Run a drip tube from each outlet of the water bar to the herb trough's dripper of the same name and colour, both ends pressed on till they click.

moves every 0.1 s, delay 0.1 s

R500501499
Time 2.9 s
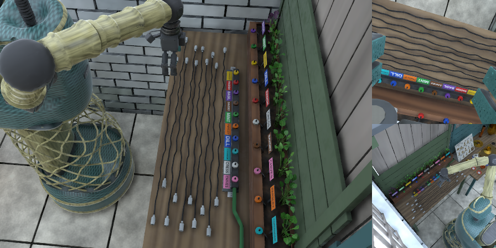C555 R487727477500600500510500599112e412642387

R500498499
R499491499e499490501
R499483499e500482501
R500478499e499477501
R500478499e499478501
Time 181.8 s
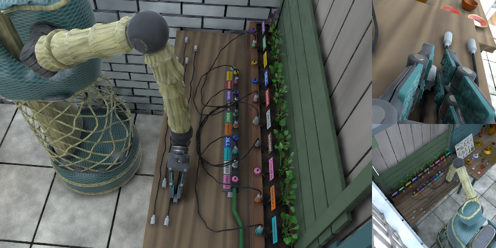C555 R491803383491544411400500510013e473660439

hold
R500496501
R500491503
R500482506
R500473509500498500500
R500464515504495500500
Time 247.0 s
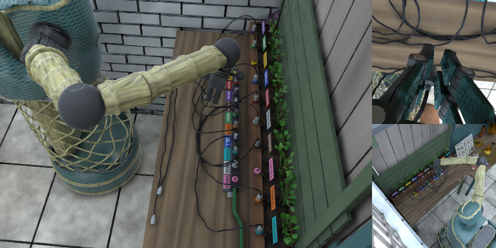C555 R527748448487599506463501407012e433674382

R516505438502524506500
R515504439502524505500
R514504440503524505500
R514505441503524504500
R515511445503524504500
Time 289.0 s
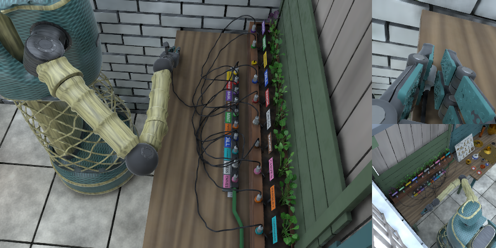C555 R487803570521543588597500476013e461770401

hold
hold
R499501501
R499502501
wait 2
R499498501
R498493500
R498484498
R499475496499501500500
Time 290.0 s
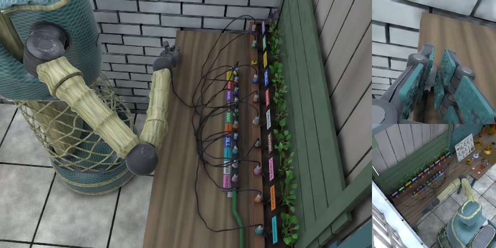C555 R487799569521543588597500476012e461767400

R500467496495504501500
R500460496491507503500e513471502
R502456497486511505500e523461512
R504453498482515507500
R505452500479517509500
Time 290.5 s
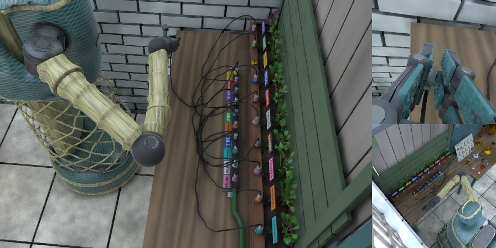C555 R488777566531561573592501460012e472749405

R507452500478519511500
R509457498479520513500
R513463496482521514500e520441537
R518470494484522514500e514454531
R522478492486524513500e510465527
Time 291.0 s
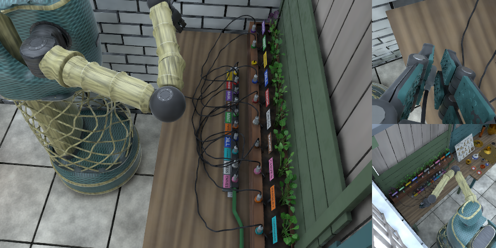C555 R495755564533588534570501429012e486714426

R525485491488525513500e507474521
R528490489490526514500e505482517
R529492488492526515500e504489513
R529492487494526515500
R529492486495526515500
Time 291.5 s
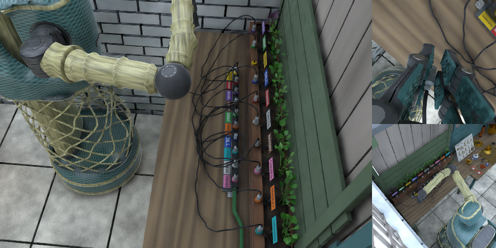C555 R510748557515599506528501404012e489705436

R530493485497526515500
R533495485499526514500e501504501
R536497483500526513500e500507497
R540500482501527510500e500507497
R544502481501528508500e500507497
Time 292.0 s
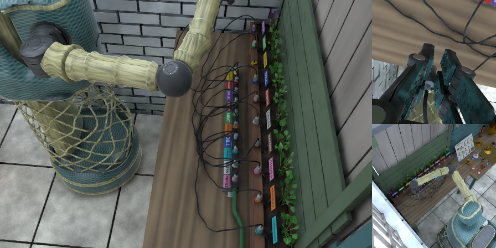C555 R530745548490599503478501402012e490706437

R547504481502529507500e500510496
R547505481503529506500
R547505481504529505500
R546505482505529504500
R544506483505529504500
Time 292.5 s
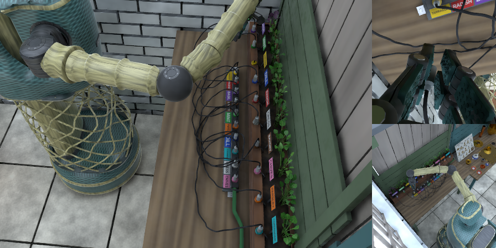C555 R554747538482597516433500425012e490709436

R541509485506529504500e499514495
R537512489506529502500e498516493
R532515493506529501500e498516492
R525518496506529501500
R519520499506527500500
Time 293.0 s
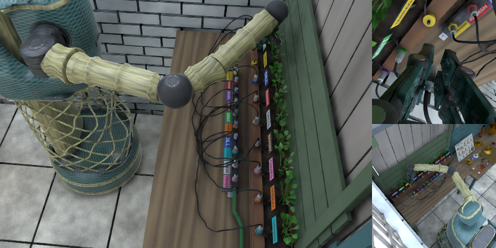C555 R576754531491592537403499477012e489717433

R511521500504523499500
R505519501502518499500
R500514502501512499500
R498509503501507499500
R498505502500503500500
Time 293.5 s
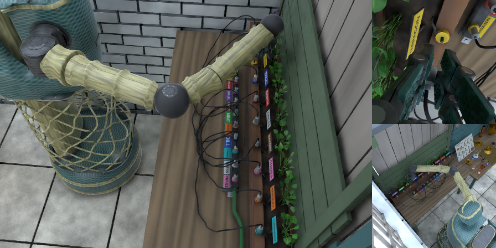C555 R580763531504590543400500507012e487721427

hold
R499500501
hold
hold
hold
R498505500
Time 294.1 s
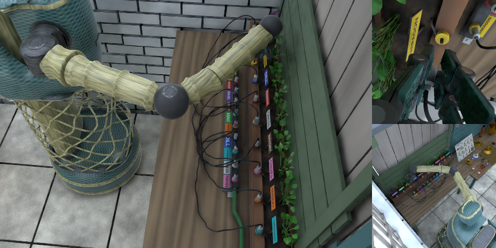C555 R580763531503591542400500508012e487721427

R497510498
R495517496501501499500
R494520495
R495519496501500500500
R497515498
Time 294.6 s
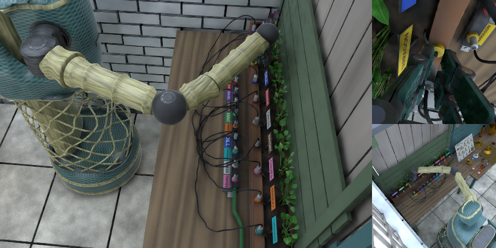C555 R578771528504590543400501509012e486724424

R498512500
R499509501
R499510501499500500500
R499512501498500500500
R499516501497500500500e503508502
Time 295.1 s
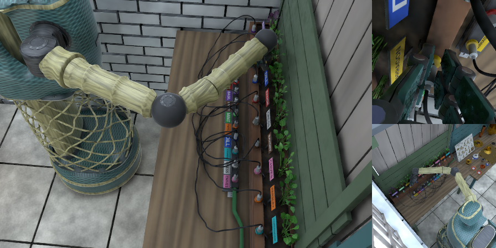C555 R577776528504590543400500508012e485727423

R499519501496500501500
R499522501
R499521501496500501500
R499521501495500501500
R500519501
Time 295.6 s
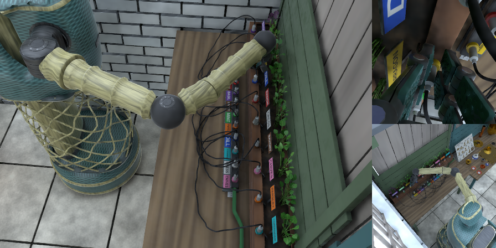C555 R577777528505590543400502509012e485729422

R500513501497500502500
R500507501499500501500
R500502501499500501500
R499499502499500500500
R499498502
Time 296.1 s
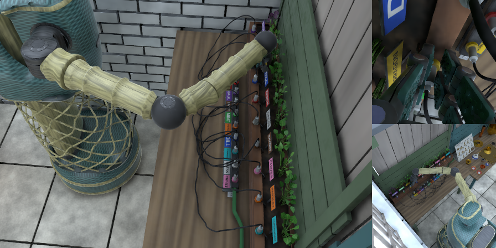C555 R577777528504590544400500508012e485729422

R499498502500500500500
hold
hold
R499500501
R499501501500500500514
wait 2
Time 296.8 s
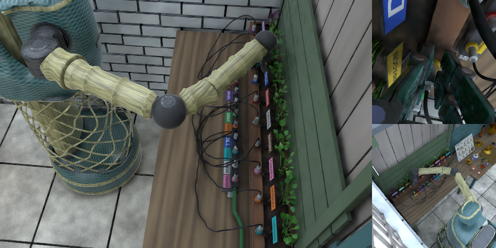C555 R577777528504590543400500508013e485728423

hold
hold
R499497499
R499491497500500500510
R498483494
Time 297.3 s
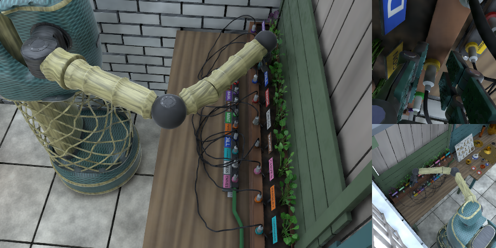C555 R577777528504590544400500508027e485728422

R496475493500500500519
R494464496e497487495
R492456500500500500515e497484496
R488451505e498479498
R483450509499499500511
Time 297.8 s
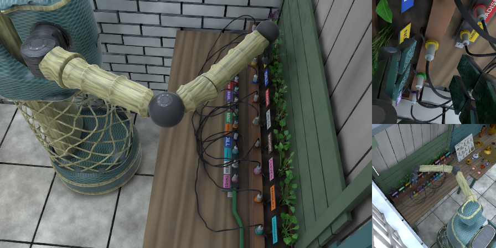C555 R575758525504590544400500508064e483718419

R476454510498496500500
R467463509496493501509
R459472507494491501500
R451480506492488500510e492484492
R445485505491486500500e492487492
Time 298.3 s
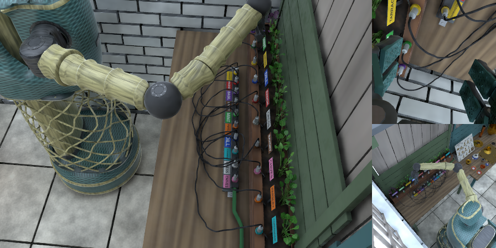C555 R557737529500593537400501497087e480705417

R442487504491485500510e492486492
R442488504490485499500e493485494
R441489504490485499509e493484495
R441489505491485498500e493484496
R442489505491485498500e494484498
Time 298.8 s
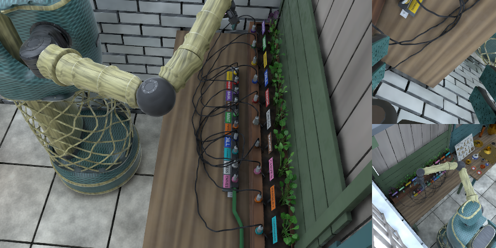C555 R529730530495598521404501473112e476698414

R448490504492487498500e495485499
R457492504493489498500e496487500
R469495503495492499500
R480498503497495500500
R490499502
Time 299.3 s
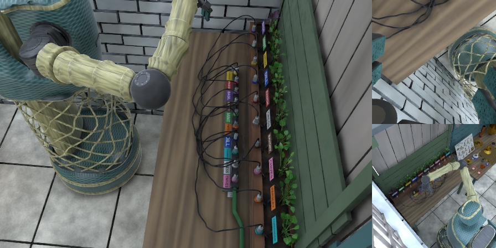C555 R504725531498600507412502452112e474690414

hold
hold
hold
hold
hold
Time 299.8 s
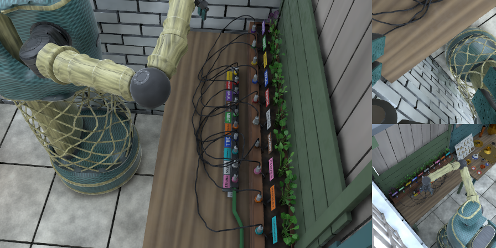C555 R502725531497600506413501451112e474689414

hold
R499501501
hold
hold
hold
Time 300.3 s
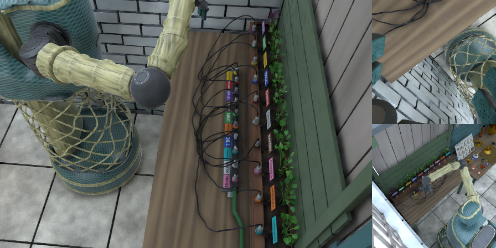C555 R502725531497600506413500451112e474689414

hold
hold
hold
hold
hold
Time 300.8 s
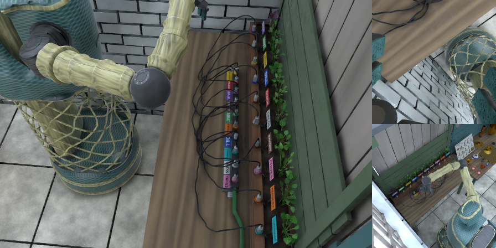C555 R502725531497600506413500451112e474689414

done
